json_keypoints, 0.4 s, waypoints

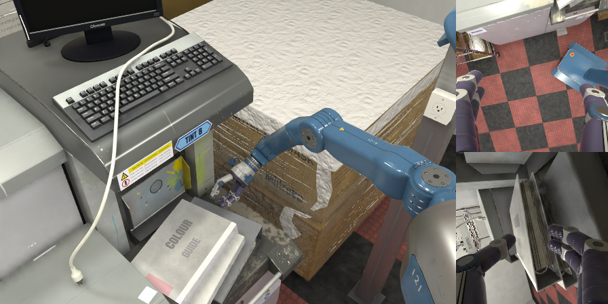R 553 -568 826, 72 47 -52, -47 -23 -86, 43, tips 0 -31 145, 12 29 146, -12 29 146. L 530 246 1358, 18 -17 -97, -87 -48 -7, 126, tips 0 75 145, 12 -74 147, -12 -74 147. Camera 540 389 1938, -1 -73 -69, -100 3 -1
{"right": {"points": [467.1, -623.8, 887.5, 568.1, -560.8, 852.6, 538.8, -575.2, 798.7], "thumb": [0.0, -30.8, 145.3], "index": [11.5, 29.4, 146.4], "middle": [-11.5, 29.4, 146.4]}, "left": {"points": [509.3, 267.0, 1474.4, 466.7, 211.2, 1352.8, 594.2, 281.8, 1363.4], "thumb": [0.0, 75.1, 145.5], "index": [11.5, -74.1, 146.5], "middle": [-11.5, -74.1, 146.5]}}

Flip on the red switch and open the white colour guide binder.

{"right": {"points": [469.4, -621.3, 886.0, 567.9, -559.6, 846.4, 543.5, -571.6, 801.7], "thumb": [0.0, -25.8, 145.3], "index": [11.5, 24.9, 146.4], "middle": [-11.5, 24.9, 146.4]}, "left": {"points": [509.5, 267.0, 1474.4, 466.7, 211.1, 1352.9, 594.2, 281.7, 1363.3]}}
